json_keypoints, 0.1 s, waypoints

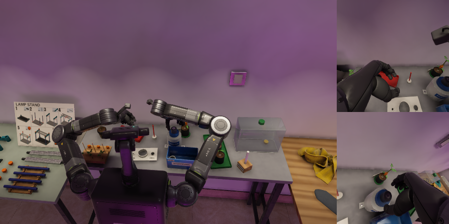R 486 -131 183, 0 0 -100, 75 -66 0, 59, tips 15 11 125, 21 84 126, 4 85 125, -12 86 122, -27 87 110. L 447 88 225, 17 -47 -87, -94 -34 0, 31, tips 15 -24 124, 23 -70 126, 6 -70 125, -10 -40 66, -21 -39 60. Base. Camera -469 -251 1089, 76 12 -64, 11 -99 -5
{"right": {"points": [486.5, -130.7, 303.5, 457.0, -104.6, 183.5, 515.8, -156.8, 183.5], "thumb": [15.4, 10.9, 124.7], "index": [20.9, 84.1, 125.7], "middle": [4.1, 84.9, 125.4], "ring": [-12.4, 86.3, 121.7], "little": [-27.0, 87.2, 109.8]}, "left": {"points": [426.4, 144.2, 328.8, 422.7, 79.0, 224.9, 470.7, 96.6, 224.7], "thumb": [14.8, -23.7, 124.0], "index": [23.5, -70.1, 125.6], "middle": [6.3, -69.8, 124.9], "ring": [-9.7, -40.4, 66.4], "little": [-21.3, -39.1, 60.0]}, "base": [0.0, 0.0, 0.000]}

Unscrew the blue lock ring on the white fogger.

{"right": {"points": [485.3, -130.3, 294.6, 456.6, -102.0, 174.7, 513.4, -158.4, 174.5], "thumb": [15.4, 7.9, 124.7], "index": [20.9, 86.1, 125.7], "middle": [4.1, 85.9, 125.4], "ring": [-12.5, 86.1, 121.7], "little": [-28.0, 90.2, 108.8]}, "left": {"points": [424.2, 144.5, 327.2, 422.5, 79.0, 223.5, 469.8, 97.0, 223.7], "thumb": [14.7, -23.5, 124.0], "index": [23.2, -69.9, 124.9], "middle": [6.3, -69.9, 124.9], "ring": [-9.8, -39.8, 66.3], "little": [-21.1, -39.1, 60.1]}, "base": [-0.3, -0.6, 0.000]}
